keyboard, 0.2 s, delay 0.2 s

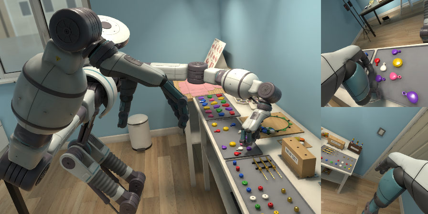R -55 247 543, 0 100 0, 99 0 -15, 119, tips 21 -14 152, 30 130 154, 6 130 155. L 336 663 1044, 0 100 1, 76 0 65, 14, tips 24 -34 133, 26 -82 135, 8 -54 93. Camera 1546, -5 37 93, 99 13 0

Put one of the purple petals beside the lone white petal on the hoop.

-
